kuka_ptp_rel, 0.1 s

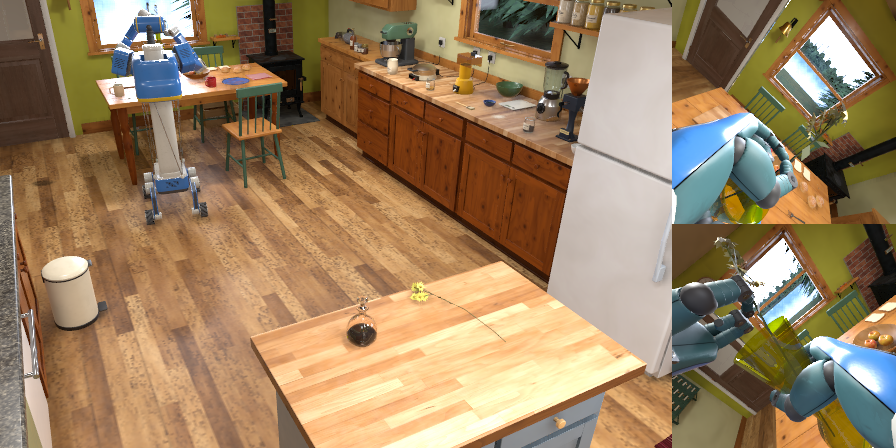R joints 55 33 -7 120 45 -77 110, 592 -38 363, 31 94 -18, 94 -32 -9, 2, tips 15 34 121, 22 57 122, 5 46 120. L joints 89 20 -22 96 30 -95 138, 619 -89 473, 53 -83 -16, -77 -55 32, 0, tips 17 -37 107, 19 -51 108, 7 -44 68. Torso joints 580. Base. Camera -4576 116 1276, 84 -28 -47, -31 -95 0

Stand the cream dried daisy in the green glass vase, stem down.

R: PTP_REL {A1 0.05, A2 -0.03, A3 -0.06, A4 0.00, A5 -0.05, A6 -0.03, A7 0.04}
R: GRIP(0.0)
L: PTP_REL {A1 -0.03, A2 0.04, A3 0.04, A4 0.06, A5 0.03, A6 -0.02, A7 -0.01}
SET_base({forward 11.1, left 2.9, turn_left -0.04})
